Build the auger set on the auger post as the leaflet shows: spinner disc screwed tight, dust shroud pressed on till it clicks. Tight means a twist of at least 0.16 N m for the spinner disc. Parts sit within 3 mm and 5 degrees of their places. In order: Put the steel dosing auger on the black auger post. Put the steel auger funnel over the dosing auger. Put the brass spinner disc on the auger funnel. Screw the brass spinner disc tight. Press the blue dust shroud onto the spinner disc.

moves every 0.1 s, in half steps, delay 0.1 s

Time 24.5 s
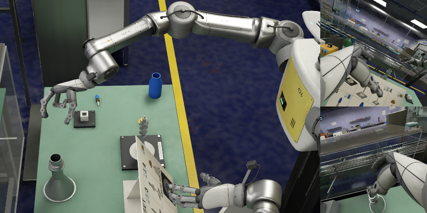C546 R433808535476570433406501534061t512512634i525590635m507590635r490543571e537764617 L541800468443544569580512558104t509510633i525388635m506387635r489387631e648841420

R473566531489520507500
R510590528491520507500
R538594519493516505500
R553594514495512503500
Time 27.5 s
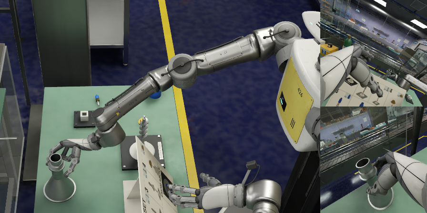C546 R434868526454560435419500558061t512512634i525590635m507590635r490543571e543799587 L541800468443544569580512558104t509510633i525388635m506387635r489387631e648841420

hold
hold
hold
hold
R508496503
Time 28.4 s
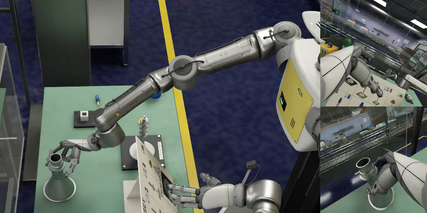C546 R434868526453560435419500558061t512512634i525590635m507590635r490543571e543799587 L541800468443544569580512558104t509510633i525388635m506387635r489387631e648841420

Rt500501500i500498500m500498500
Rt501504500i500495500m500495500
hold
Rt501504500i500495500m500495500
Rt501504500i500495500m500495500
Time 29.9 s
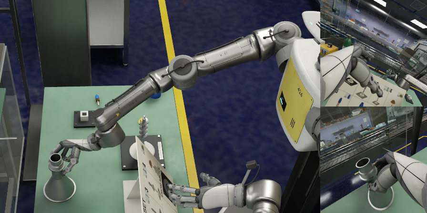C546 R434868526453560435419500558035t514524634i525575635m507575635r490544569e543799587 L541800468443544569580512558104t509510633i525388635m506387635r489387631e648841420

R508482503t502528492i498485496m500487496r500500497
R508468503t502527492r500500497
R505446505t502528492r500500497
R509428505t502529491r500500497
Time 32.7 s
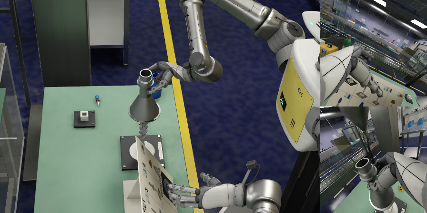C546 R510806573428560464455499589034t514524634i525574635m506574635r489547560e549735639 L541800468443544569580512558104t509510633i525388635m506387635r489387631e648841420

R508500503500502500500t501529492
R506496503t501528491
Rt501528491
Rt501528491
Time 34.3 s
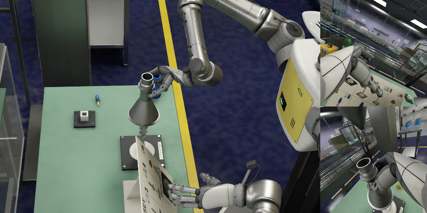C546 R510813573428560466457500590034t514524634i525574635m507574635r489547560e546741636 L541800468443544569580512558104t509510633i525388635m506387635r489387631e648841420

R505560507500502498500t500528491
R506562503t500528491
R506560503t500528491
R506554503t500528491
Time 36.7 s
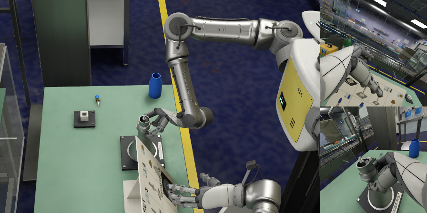C546 R511864574428561467458500591034t514524634i525574635m507574635r489547560e537774618 L541800468443544569580512558104t509510633i525388635m506387635r489387631e648840420

Rt500528492
R502498502t499517496i499492498m500492497
Rt500503500i500499500m500499500
Rt500499500i500501500m500501500
hold
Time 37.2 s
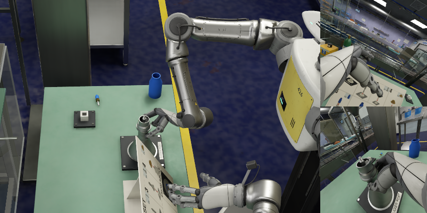C546 R510865574428561467458500591035t514523634i526575635m507574635r489547560e537774618 L541800468443544569580512558104t509510633i525388635m506387635r489387631e648840420

R507494505t500500499i500501500m500501500
R521486511t500500499i500501500m500501500
R532474517t499497500i500504500m500504500e500468486
R540466520t499494500i500508500m500508500r500498504e500460484
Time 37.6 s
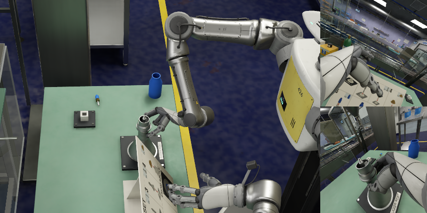C546 R512863574428561466458500591038t514522633i526577636m507576635r489547560e537773618 L541800468443544569580512558104t509510633i525388635m506387635r489387631e648840420

R543462522502498498500t499492501i500511500m500510500r500499505e502464498
R542460528505496493500t499494500m500508500r500499506e504454517
R534464533508492485500i500504500r500499506
R516474543511486477500r500499505
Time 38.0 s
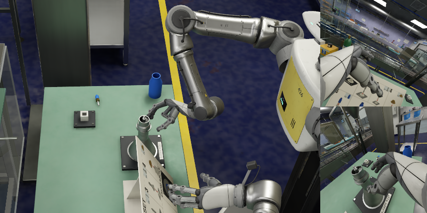C546 R522854580431564466455500589057t513514634i526588636m507587635r489546566e538761620 L541800468443544569580512558104t509510633i525388635m506387635r489387631e648840420

R497484550516484472500i500499500r500498504e523436580
R484494554518482470500r500499503
R476504555518482472500
R474512553520482473500
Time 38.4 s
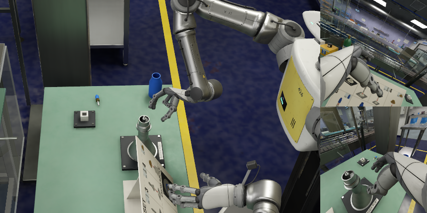C546 R521853590450580467444500583058t513514634i526588636m507587635r489544571e544748636 L541800468443544569580512558104t509510633i525388635m506387635r489387631e648840420

R475518549520482473500
R475524549522482475500e518482533
R475530549524484475500e514506544
R473536551524484475500e511526548
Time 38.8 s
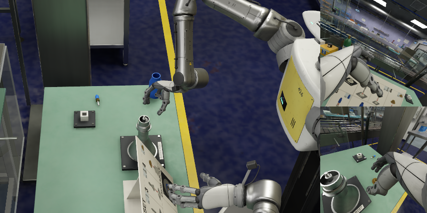C546 R516859601472593476433499574058t513514634i526587636m507587635r489544571e548744644 L541800468443544569580512558104t509510633i525388635m506387635r489387631e648841420

R473544551523482477500e505532535
R475550547523482477500e499538522
R480552540523484479500e493542509
R488548527520486485500e487538492
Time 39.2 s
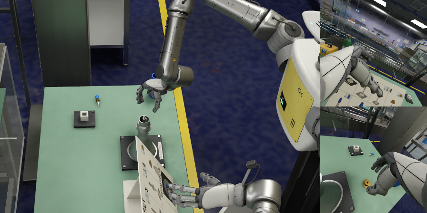C546 R511869612492599490424500566058t513514634i526587636m507587635r489544571e548752650 L541800468443544569580512558104t509510633i525388635m506387635r489387631e648841420

R494538513516488490500
R497522506509494493500
R502508502505498497500
hold
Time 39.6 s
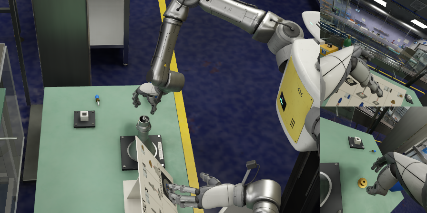C546 R510877615500600500420500560058t513514634i526587636m507587635r489544571e546756647 L541800468443544569580512558104t509510633i525388635m506387635r489387631e648841420

R502498502
hold
hold
R500518500t500503501i500497500m500497500
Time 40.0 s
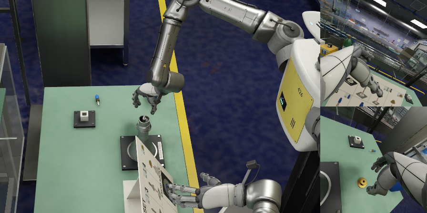C546 R510877615500600500420500560058t513514634i526587636m507587635r489544571e546756647 L541800468443544569580512558104t509510633i525388635m506387635r489387631e648841420

R498536500t501505501i500495500m500495500
R498544500t501505500i500495500m500495500
R500542502500498500500t501505500i500495500m500495500
R502540500t500500499i500499500m500499500
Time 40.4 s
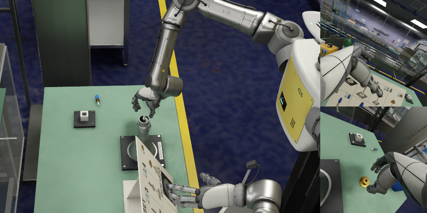C546 R509883615500600500420500560049t513518634i526583636m507583635r489544571e544761645 L541800468443544569580512558104t509510633i525388635m506387635r489387631e648841420

R502536502t500507499i500496499m500496499r500500499
R502530502t500501500i500499500m500499500r501500500
R502524500t500503500i500498500m500498500
R502514500t501512498i499493499m500493499r500500498
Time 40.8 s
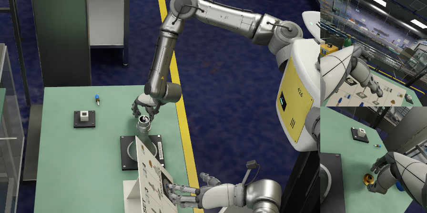C546 R509892615500600500419500559041t514522634i526580635m507580635r489544571e543769643 L541800468443544569580512558104t509510633i525388635m506387635r489387631e648841420

Rt500500501i500499500m501500500r499500500
Rt500498500i500502500m500502500
Rt499493501r500500501
Rt500501500i500499500m500498500
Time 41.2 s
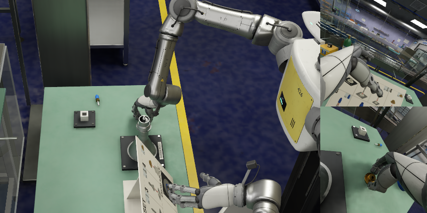C546 R509894615500600500419500559037t514525634i525578635m507578635r489544571e543770643 L541800468443544569580512558104t509510633i525388635m506387635r489387631e648841420

Rt501505500i500496500m500495500
hold
Rt501504500i500496500m500496500
Rt501503500i500496500m500496500
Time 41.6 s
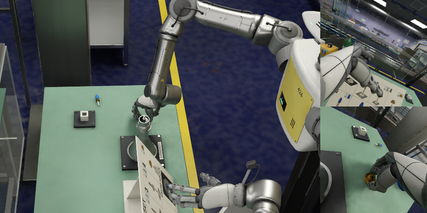C546 R509893615500600500419500559032t515527634i525576635m507575635r489544571e543770643 L541800468443544569580512558104t509510633i525388635m506387635r489387631e648841420

Rt500503500i500496500m500496500
Rt501503500i500496500m500496500
Rt500499500i500496500m500496500
Ri500496500m500496500
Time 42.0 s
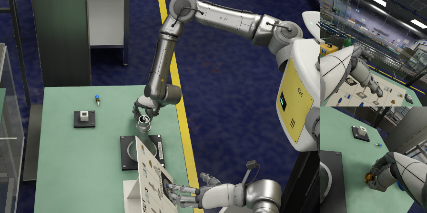C546 R509893615500600500419500559024t515530634i525571635m507570635r489544571e543770643 L541800468443544569580512558104t509510633i525388635m506387635r489387631e648841420

Ri500496500m500495500
Ri500496500m500495500
Ri500495500m500501500
Ri500495500
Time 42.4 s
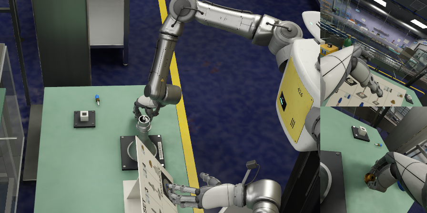C546 R509893615500600500419500559022t515528634i525567635m507566635r489544571e543770643 L541800468443544569580512558104t509510633i525388635m506387635r489387631e648841420

Rt500501500i500499500m500499500
Rt501510498i499497498m500494498r500500499
Rt502518496i499494497m499490497r500500497
R502496502t502523493i498490496m499490495
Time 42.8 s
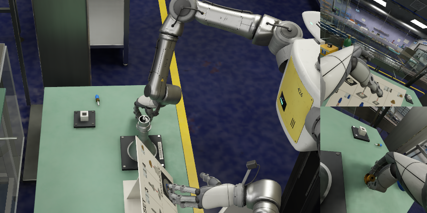C546 R509893615500600500419500559021t515528634i526565635m507565635r489544571e543770643 L541800468443544569580512558104t509510633i525388635m506387635r489387631e648841420

R502486502t501514496i499493498m499493497r500500497
R502472500t501513497r500500497
R502458498500496500500t501513497m500494498r500500497e504466503
R503448496500490500500t501513497r500500497e507456507
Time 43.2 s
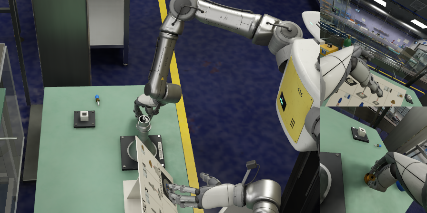C546 R509890615500600500419500559018t515530634i526565635m506564635r489544566e543765644 L541800468443544569580512558104t509510633i525388635m506387635r489387631e648841420

R503436482500482500500t501516495i498491497m500493497r500501497e509448505
R501426468500476500500t501518495i498490497m500492497r500501497e510440499
R499418451500472500500t501520494i498489496m500491496r500501497e511436493
R500414443498472500500t501519494e513434492
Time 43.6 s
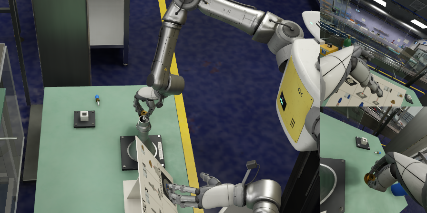C546 R509878611500600501413500549018t515531634i525565635m506564635r489545563e545756645 L541800468443544569580512558104t509510633i525388635m506387635r489387631e648841420

R500410443498474500500t501519494r500501498e516432488
R501404450500476500500t501519494
R503404452500476498500t501519494r500502499
R503404452500478498500t501519494
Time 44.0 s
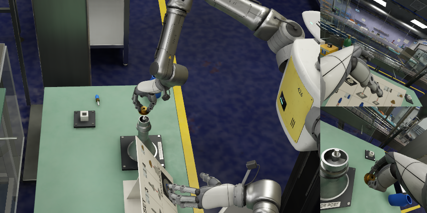C546 R509858599499600500405499530018t515531634i526565635m507564635r489546561e549740643 L541800468443544569580512558104t509510633i525388635m506387635r489387631e648841420

R501408448500478500500t501519494
R502414442500476500500t500519494
R502428430498472500500t500519494e516456476
R503448424498468500500t500519494
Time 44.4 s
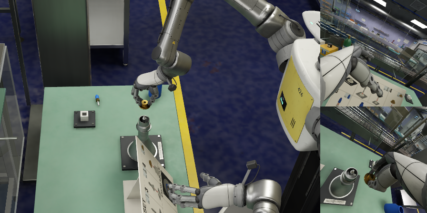C546 R509836585500600501401499510017t515531634i526565635m507564635r489547560e555725641 L541800468443544569580512558104t509510633i525388635m506387635r489387631e648841420

R502482440500470500500t500519494
R503510464500478500500t500519494
R502518484498486500500t500519494
R501510496498492500500t500519494
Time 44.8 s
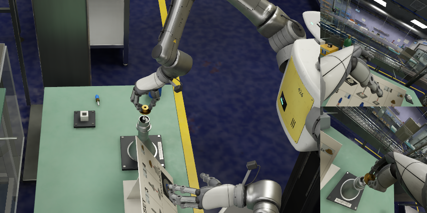C546 R509834573500600501400500492018t515531634i526565635m507564635r489547560e554724636 L541800468443544569580512558104t509510633i525388635m506387635r489387631e648840420

Rt500519494
Rt500519494
R504498501t500519494
Rt500519494
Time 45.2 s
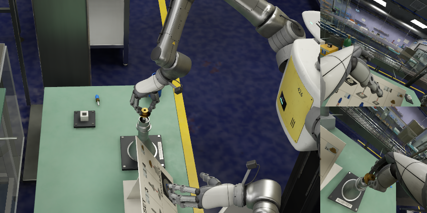C546 R509835573500600500401500488018t515531634i526565635m507564635r489547560e554725636 L541800468443544569580512558104t509510633i525388635m506387635r489387631e648840420

R502500502t500519494
R502504502t500519494
R504508503498500500500t500519494
R504508503t500519494
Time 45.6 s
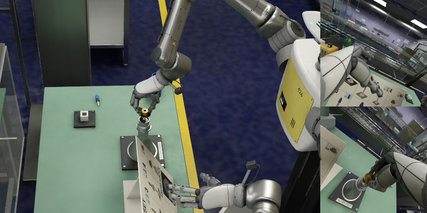C546 R509836572500600500401500489018t515531634i526565635m507564635r489547560e553726636 L541800468443544569580512558104t509510633i525388635m506387635r489387631e648840420

R504508503t500519494
R504510503t500519494
R504510503t499519494
R504508501t499519494
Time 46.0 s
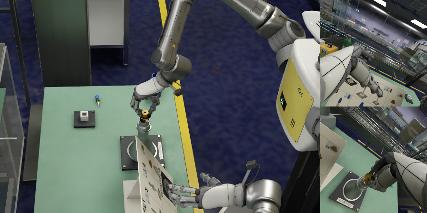C546 R509838572500600500401500489018t515531634i526565635m507564635r489547560e552728636 L541800468443544569580512558104t509510633i525388635m506387635r489387631e648840420

R504506501t499519494
Rt499520494
Rt499520494
Rt499520494
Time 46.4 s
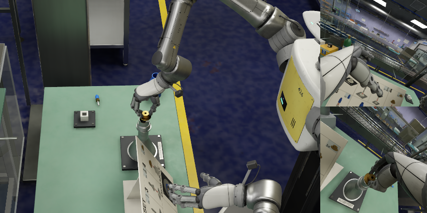C546 R509839572500600500401500489017t515530634i525564635m507563634r489547560e552728636 L541800468443544569580512558104t509510633i525388635m506387635r489387631e648840420

Rt499520494
Rt499520494m500492497
R501500504t499520494
R501496504t499520494
R500488502t499520494
R500482502t499520494
